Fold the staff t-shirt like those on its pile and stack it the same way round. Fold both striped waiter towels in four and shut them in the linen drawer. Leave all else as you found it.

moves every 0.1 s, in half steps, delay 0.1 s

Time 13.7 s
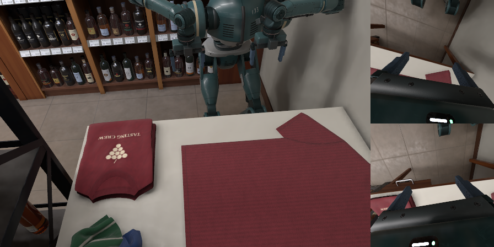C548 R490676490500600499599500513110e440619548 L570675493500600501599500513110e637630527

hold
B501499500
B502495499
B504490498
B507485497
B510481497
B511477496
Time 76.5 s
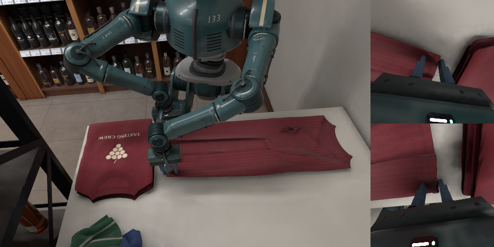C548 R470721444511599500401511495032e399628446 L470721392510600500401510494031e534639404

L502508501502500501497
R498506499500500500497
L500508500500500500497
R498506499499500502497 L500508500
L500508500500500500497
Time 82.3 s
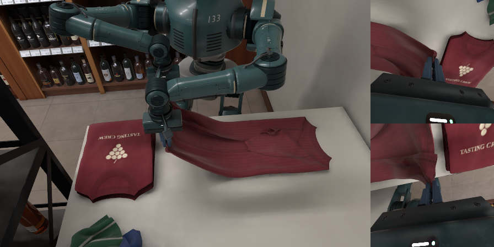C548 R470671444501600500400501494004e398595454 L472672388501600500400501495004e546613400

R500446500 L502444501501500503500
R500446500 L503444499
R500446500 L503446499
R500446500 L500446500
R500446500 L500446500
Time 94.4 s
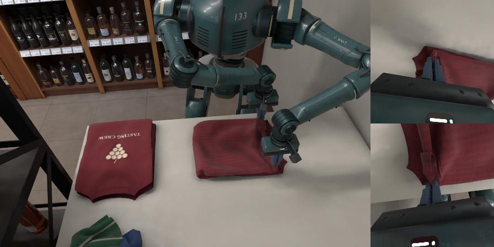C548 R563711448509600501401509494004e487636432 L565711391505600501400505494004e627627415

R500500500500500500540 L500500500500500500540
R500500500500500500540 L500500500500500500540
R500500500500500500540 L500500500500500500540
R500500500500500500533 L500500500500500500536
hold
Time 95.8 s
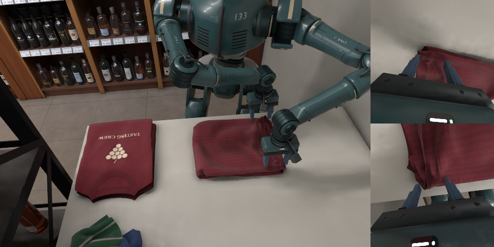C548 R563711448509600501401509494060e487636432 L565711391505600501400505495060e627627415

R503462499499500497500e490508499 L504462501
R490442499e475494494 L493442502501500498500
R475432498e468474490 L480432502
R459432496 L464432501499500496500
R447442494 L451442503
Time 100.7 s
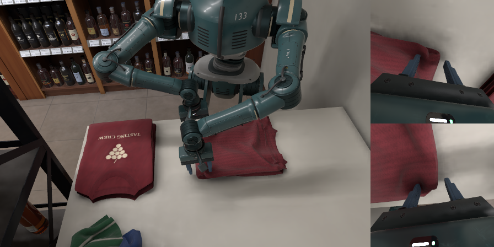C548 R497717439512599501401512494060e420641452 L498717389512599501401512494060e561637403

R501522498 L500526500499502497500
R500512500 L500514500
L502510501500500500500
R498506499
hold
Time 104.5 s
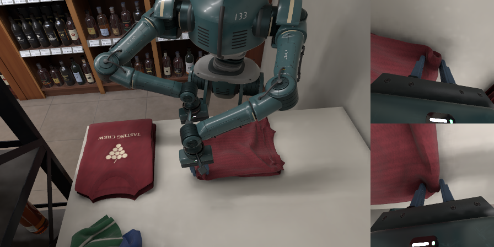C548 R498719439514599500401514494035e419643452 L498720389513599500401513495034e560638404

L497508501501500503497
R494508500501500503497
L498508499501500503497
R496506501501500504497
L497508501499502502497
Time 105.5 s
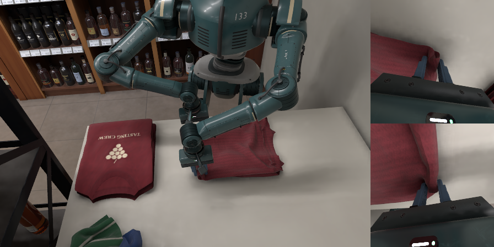C548 R498719439513599500401513495026e420642452 L498720389513599501401513495026e560638404

L497508501499500502497
R496508501501500503497
L497508501502500501497
R496506501501500503497
hold
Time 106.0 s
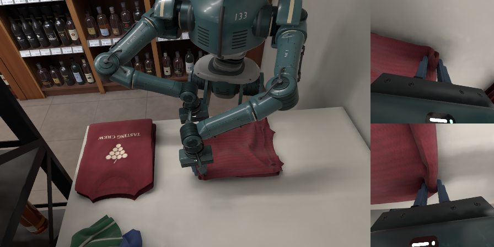C548 R497719439513599500401513494022e419642452 L498720389513599501401513495023e560638404

R496508499501500503497 L500508500499500502500
hold
R496508501502500501497
hold
R496508501501502503497
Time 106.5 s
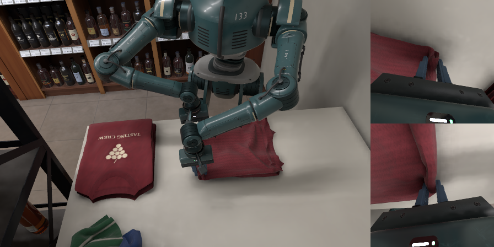C548 R497719439514599500401514494019e419642452 L498720389513599500401513495023e560638404

hold
hold
R496506501
hold
hold
R496508501499500502493 L497508501502500501492
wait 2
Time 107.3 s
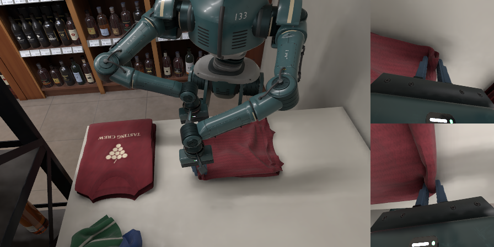C548 R498719439513599500401513495014e419642452 L498720389513599501401513495019e560638404

R496508501501500503494 L500508500499500502492
hold
L502510501500500500494
hold
R498506499502500501496
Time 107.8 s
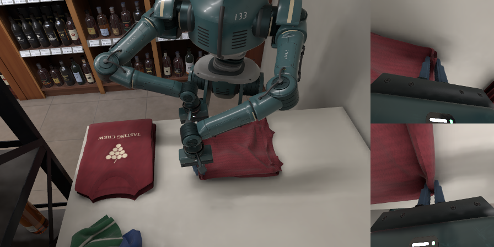C548 R497719439513599500401513495011e419642452 L498719389512599500401512495012e560638404

hold
L502510501502500501495
hold
hold
hold
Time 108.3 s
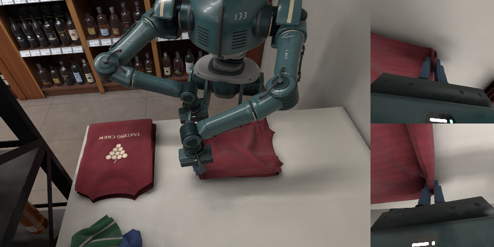C548 R497719439513599500401513494010e419642452 L498719389512599500401512495011e560638404

L502512501500498500496
L504510501
R497496501501500503500 L506500502
R499482502 L508488501
R504466501501500503497 L509472499
R506452502501500503497 L508456501500498500497
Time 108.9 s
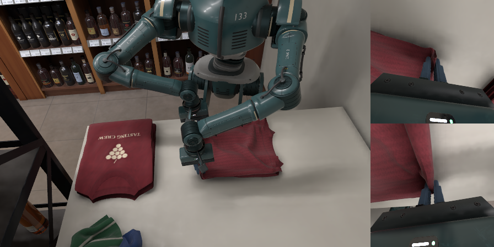C548 R498715439512599501401512495009e420641452 L499716390512599501401512495009e562636403

R503446503501500503497 L508446501500498500497
R503446503 L508444501500500500497
R506446502500500500497 L506446500
R506446502 L506446500
R506446502e502462492 L507446498
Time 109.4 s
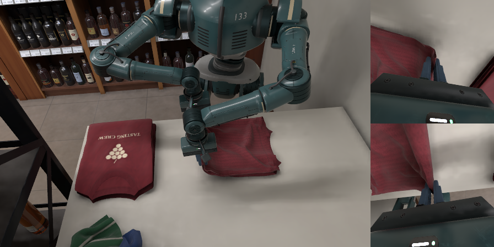C548 R499700440512599501401512495008e419633450 L501701390512599500401512494008e566628401

R504448501e502464494 L506446500
R504448501 L506446500
R504448501499500502500 L506446500
R506446502501500504500 L506446502501500503500
R506446502501500504500 L506446500
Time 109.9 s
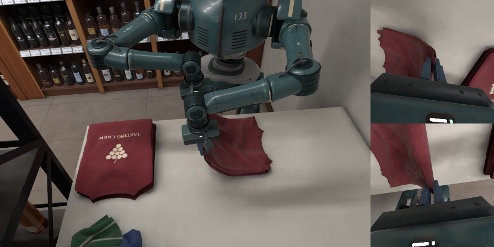C548 R500685440510599501401510495008e420624448 L503687390511599501401511494008e570620400

R504446499 L506446500499500504500
R504448501499500502500 L506446502
R504448501501500504500 L506446500499500502500
R506446502501500504500 L506446500501500503500
R504446499 L506446500501500504500
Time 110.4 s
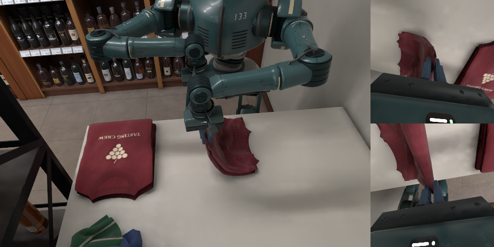C548 R502671440507600501400507495008e423615447 L504672390508600501401508494008e574612401

R504446499499500502500 L506446500
R506446502501500504500 L506446500499500502500
R504446501501500504500 L504446501499500502500
R504446499e510462503 L506446502499500502500
R504446501499500502500 L504446499499500504500
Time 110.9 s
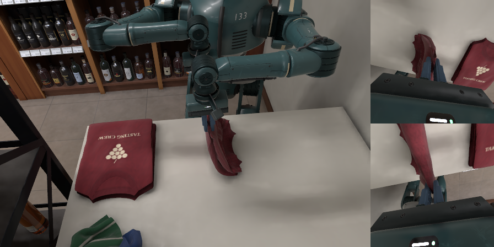C548 R503656440505600501400505495008e426606446 L506657390505600500400505494008e577606402

R504446501499500504500 L506446500
R504446501501500504500 L506446500501500503500
R504446501 L504446499501500503500
R504446501501500503500 L504446501
R504446501 L504446501499500502500
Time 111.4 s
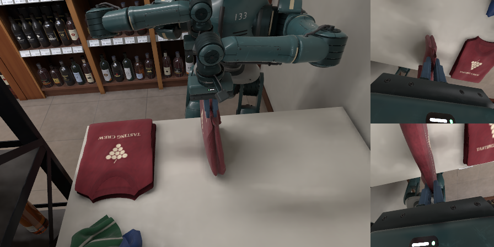C548 R504641440502600501400502495008e429597447 L507642390503600501400503494008e579599403

R504446501499500502500 L504446501
R504448499499500504500 L504446499499498504500
R504448499e515458513 L504448501e504464514
R504456501e509456519 L504456499499500502500e503462516
R501470503499500502500e505466516 L502468501e501470515
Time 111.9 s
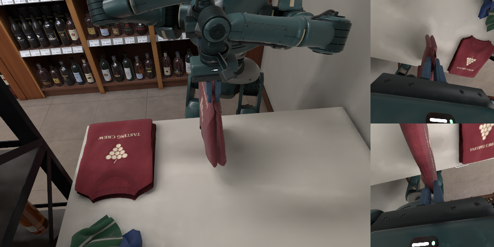C548 R505626440500600500400500495008e432587450 L508627390500600500400500494008e579591406

R500486500e503484509 L500484500
hold
R500500500
hold
hold
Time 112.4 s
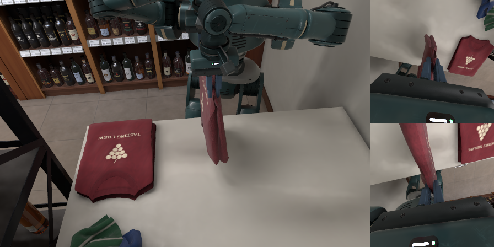C548 R505625440499600500400499495008e433585451 L508626390501600500400501494008e579589407

hold
hold
hold
hold
hold
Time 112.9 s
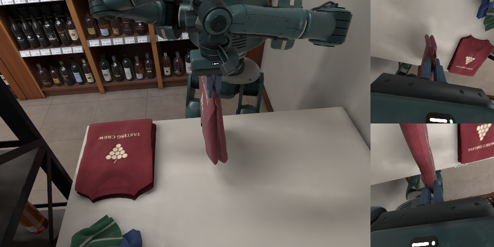C548 R505625440499600500400499495008e433585451 L508626390501600500400501494008e579589407

hold
hold
hold
hold
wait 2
R495498496500494500500 L505498497499494502500
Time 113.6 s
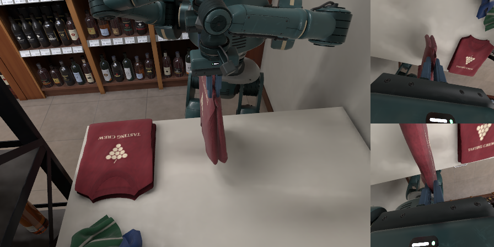C548 R505625440499600500400499494008e433585451 L508626390500600500400500494008e579589407

R488496490501488503500 L508496494499488504500
R484496484501482504500e494496506 L511494491501482504500
R479496481499478504500e491486516 L516492490500478506500
R477494480499476504500e488484519 L518492491498476506500
R477494480499474504500e490486518 L518492491498474506500
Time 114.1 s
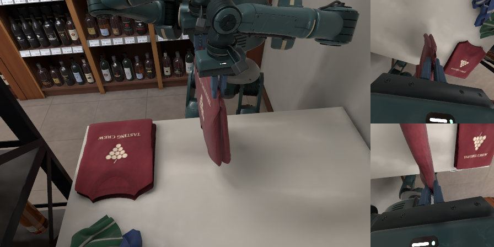C548 R499624435496600499403496475008e431584454 L512624388496600499403496475008e584589408

R476496478499474504500e492492512 L516494490498474506500
R477496474499474504500e493494510 L515494492499474504500
R477496474498474506500e494490513 L517496493499474504500
R476496476498474506500e494494511 L516496495498474506500
R479494474499476504500e494494511 L516496495496474505497
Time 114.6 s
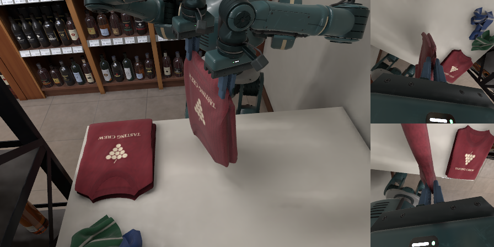C548 R494623429493600496411492454008e429582457 L516623386492600496411491454008e590588408

R479496472499476504500e494492513 L514496494497474503500
R477496472496474505500e493496508 L514496494499476504500
R479496472496474505500e493502502 L514496496498476506500
R480498471496474505500e494498506 L513496498496474505500
R480496471496474505500e496492511 L511498499494474505500
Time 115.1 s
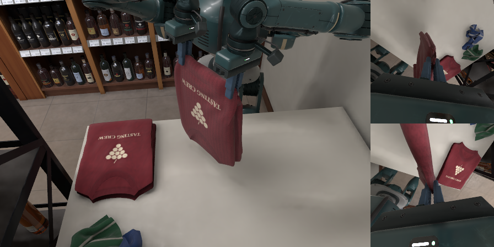C548 R488622421490599491425487435008e427581459 L520622384489599491425486435008e596587410

R481494469494474505500e495496509 L508496501494474505500
R481496469495474503500 L509496499494474505500
R481498469495474503500 L511498499497474503500
R481496467494474505500 L508498501497474503500
R482496465494476505500 L506496502494474505500
